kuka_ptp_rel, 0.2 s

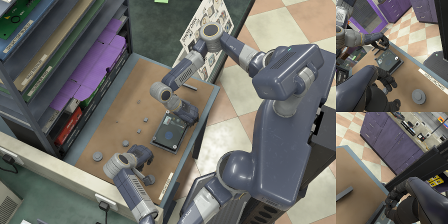R joints 17 77 -101 84 108 -100 -127, 339 -77 930, 0 0 -100, -96 -26 0, 6, tips 15 35 125, 24 56 126, 6 56 126, -10 40 64, -21 39 58. L joints 64 83 -98 95 119 -71 -76, 403 203 984, 0 0 -100, 17 99 0, 24, tips 15 -27 124, 24 -66 125, 7 -66 125, -10 -40 66, -21 -39 60. Torso joints 638. Base. Camera 129 654 2359, 18 -45 -88, -91 -42 3

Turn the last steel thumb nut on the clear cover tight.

R: PTP_REL {A1 5.01, A2 -0.70, A3 0.68, A4 1.48, A5 2.48, A6 4.94, A7 10.06}
R: GRIP(0.0)
R: SET_thumb({thumb_x -0.2, thumb_y -2.0, thumb_z 0.1})
R: SET_ring({ring_x 0.0, ring_y 0.0, ring_z -1.7})
R: SET_little({little_x 1.0, little_y 0.0, little_z -1.4})
L: PTP_REL {A1 0.07, A2 0.20, A3 0.19, A4 0.19, A5 0.13, A6 -0.10, A7 0.17}
SET_torso({t1 -1.7})
